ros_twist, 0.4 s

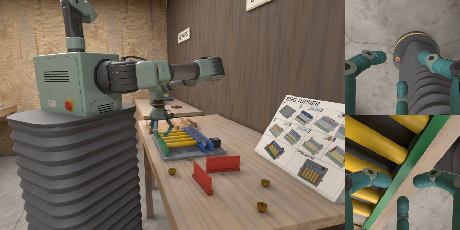R 347 -134 63, 1 0 -100, -70 71 -1, 34, tips 0 -26 132, 21 13 132, -21 13 132. L 340 302 163, 0 0 -100, 78 -63 0, 54, tips 0 35 147, 31 -18 147, -31 -18 147. Base. Camera -498 -728 387, 83 51 -21, 52 -86 -2

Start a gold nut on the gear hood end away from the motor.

right_twist: {linear: {x: 0.001, y: 0.001, z: 0.003}, angular: {x: 0.00, y: 0.00, z: 0.00}}
right_gripper: {position: 0.037}
right_thumb: {thumb_x: 0.000, thumb_y: -0.005, thumb_z: 0.005}
right_index: {index_x: 0.005, index_y: 0.003, index_z: 0.005}
right_middle: {middle_x: -0.009, middle_y: 0.001, middle_z: 0.005}
left_twist: {linear: {x: 0.000, y: 0.000, z: 0.000}, angular: {x: 0.00, y: 0.00, z: 0.00}}
left_gripper: {position: 0.054}
left_thumb: {thumb_x: 0.000, thumb_y: 0.000, thumb_z: 0.000}
left_index: {index_x: 0.000, index_y: 0.000, index_z: 0.000}
left_middle: {middle_x: 0.000, middle_y: 0.000, middle_z: 0.000}
cmd_vel: {linear: {x: 0.000, y: 0.000}, angular: {z: 0.000}}
